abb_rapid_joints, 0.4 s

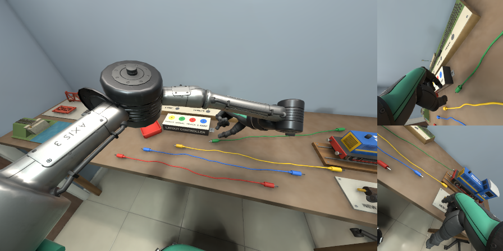R joints -14 32 44 144 53 -97 5, 338 -376 47, -10 0 -100, 100 0 -10, 72, tips 15 -12 123, 15 106 124, 6 43 74, -10 40 67, -21 39 60. L joints 109 -3 -106 78 59 -115 83, 530 12 73, -13 61 -78, -94 -33 -10, 11, tips 15 -28 124, 15 -65 125, 6 -44 74, -10 -40 66, -21 -39 60. Torso joints 171. Base. Head 15 31. Camera 182 23 418, 70 22 -68, 25 -97 -6
T_ROB_R: MoveAbsJ [-13.9,31.9,44.5,144.1,53.1,-97.3,4.6], vmax, fine, tool0;
T_ROB_R: g_MoveTo 71.8;
T_ROB_R: Set_thumb [15.1,-12.3,123.0];
T_ROB_R: Set_index [15.4,105.5,123.8];
T_ROB_R: Set_middle [6.2,43.4,74.5];
T_ROB_R: Set_ring [-10.0,39.9,66.6];
T_ROB_R: Set_little [-21.0,39.0,60.1];
T_ROB_L: MoveAbsJ [108.5,-3.2,-106.1,77.6,59.4,-115.0,82.5], vmax, fine, tool0;
T_ROB_L: g_MoveTo 11.3;
T_ROB_L: Set_thumb [15.3,-28.1,124.3];
T_ROB_L: Set_index [15.2,-65.3,125.3];
T_ROB_L: Set_middle [6.3,-43.7,74.2];
T_ROB_L: Set_ring [-9.8,-40.1,66.2];
T_ROB_L: Set_little [-21.2,-39.4,59.9];
Set_torso [171.1];
Set_base [0.0,0.0,0.0];
Set_head [14.7,30.8];

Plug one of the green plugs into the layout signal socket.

T_ROB_R: MoveAbsJ [-13.9,31.9,44.6,144.1,53.2,-97.3,4.5], vmax, fine, tool0;
T_ROB_R: g_MoveTo 71.3;
T_ROB_R: Set_thumb [14.9,-12.0,123.1];
T_ROB_R: Set_index [15.3,105.6,123.9];
T_ROB_R: Set_middle [6.4,43.4,75.1];
T_ROB_R: Set_ring [-10.2,40.2,66.6];
T_ROB_R: Set_little [-21.1,38.8,60.3];
T_ROB_L: MoveAbsJ [103.7,-4.4,-105.9,73.3,54.4,-115.0,80.9], vmax, fine, tool0;
T_ROB_L: g_MoveTo 11.7;
T_ROB_L: Set_thumb [15.4,-27.9,124.3];
T_ROB_L: Set_index [15.2,-65.1,125.3];
T_ROB_L: Set_middle [6.3,-43.6,74.2];
T_ROB_L: Set_ring [-9.8,-40.1,66.3];
T_ROB_L: Set_little [-21.0,-39.4,60.1];
Set_base [-0.1,0.1,0.0];
